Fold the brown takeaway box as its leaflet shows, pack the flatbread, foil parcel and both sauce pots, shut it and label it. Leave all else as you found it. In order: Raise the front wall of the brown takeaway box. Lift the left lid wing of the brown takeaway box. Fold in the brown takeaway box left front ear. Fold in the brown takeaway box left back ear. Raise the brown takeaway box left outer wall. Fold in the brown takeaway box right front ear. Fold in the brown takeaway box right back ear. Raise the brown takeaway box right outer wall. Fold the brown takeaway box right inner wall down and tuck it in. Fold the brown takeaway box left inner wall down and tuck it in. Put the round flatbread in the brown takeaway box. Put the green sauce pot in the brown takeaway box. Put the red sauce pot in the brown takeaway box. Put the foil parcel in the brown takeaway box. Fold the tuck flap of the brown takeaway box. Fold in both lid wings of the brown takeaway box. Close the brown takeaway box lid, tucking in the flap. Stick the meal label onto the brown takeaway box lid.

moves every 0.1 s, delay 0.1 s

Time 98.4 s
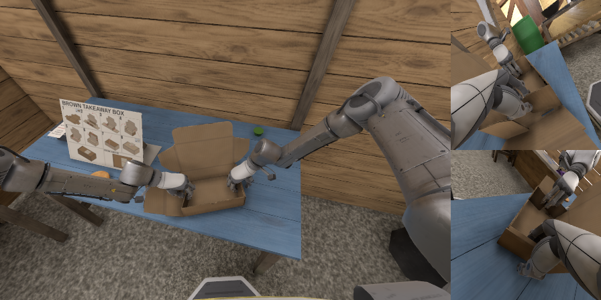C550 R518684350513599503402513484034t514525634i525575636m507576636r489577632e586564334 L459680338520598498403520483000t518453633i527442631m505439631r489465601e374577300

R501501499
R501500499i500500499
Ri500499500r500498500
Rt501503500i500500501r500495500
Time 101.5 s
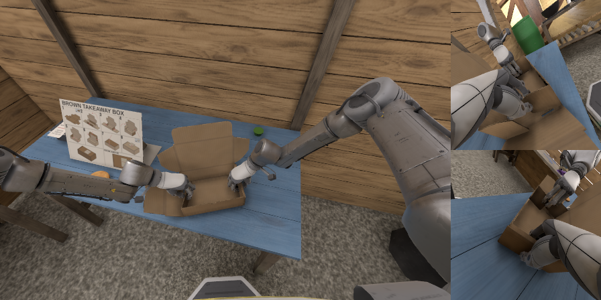C550 R518684351512599502402513483004t519550632i524570634m506571634r489571631e586564333 L459680338520598498403520483000t518453633i527442631m505439631r489465601e374577300

R501499499499501504500t503532480m500491497
R501499499499500505500t503532480
R502499500499500505500t503531481
R502498500499501505500t502531481
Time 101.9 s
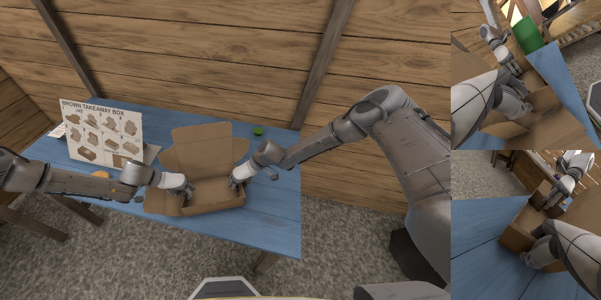C550 R519684350506600501402506483003t519551632i524570634m506571634r489571631e590568331 L459680338520598498403520483000t518453633i527442631m505439631r489465601e374577300

R502498500500501505500t502531481m500490496
R502499500500500506500t502530482i498480493
R503499500499501506500t502530482
R503499500499501505500t502530482
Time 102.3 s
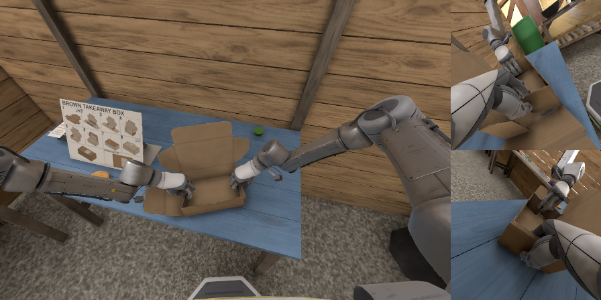C550 R519684350498600500402498483003t519551631i524570634m507571634r489571631e596572328 L459680338520598498403520483000t518453633i527442631m505439631r489465601e374577300

R503499501500501505500t501529482
R503499501500501506500t501529483
R503498501499501506500t501528483
R504498500499501505500t501528483i498479492
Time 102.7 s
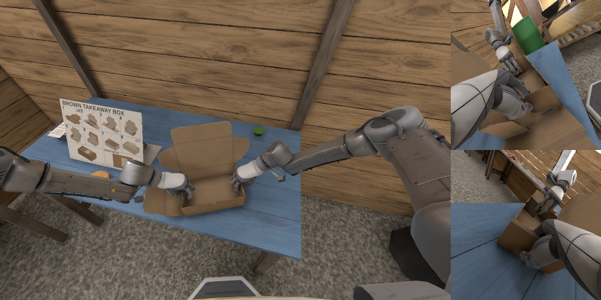C550 R519684351490599498402490483003t519552631i525571635m507572635r489572631e600577325 L459680338520598498403520483000t518453633i527442631m505439631r489465601e374577300

R504499500500501505500t501527484r500492497
R504499501500500506500t500527484
R503499501500501505500t500527484
R503499501500501503500t500526485
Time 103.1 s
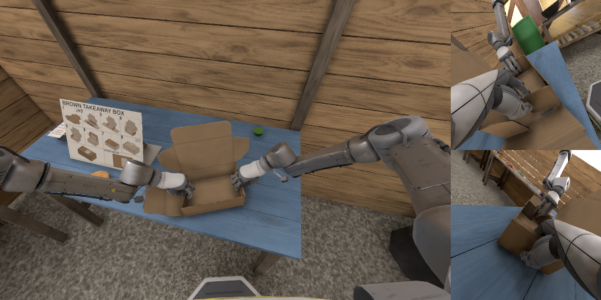C550 R520684351482598497403482483003t519553631i525571635m507572635r489573631e603581322 L459680339520598498403520483000t518453633i527442631m505439631r489465601e374577300

R502498501500501502500t500526485m499488495
R502498500500501502500t500526485
Rt500526485
Rt500526485
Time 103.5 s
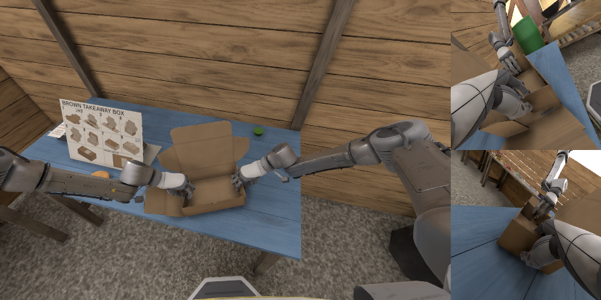C550 R520684351480598497403480483003t519552631i525571635m507572635r489573631e604582321 L459680338520598498403520483000t518453633i527442631m505439630r489465601e374577300

Rt499526485
Rt499525486
Rt499525486r500491497
Rt499525486
Rt499525486
R501500500501500497500t499525486
R500503500501500493500t499525486
R498504500502501491500t499525486
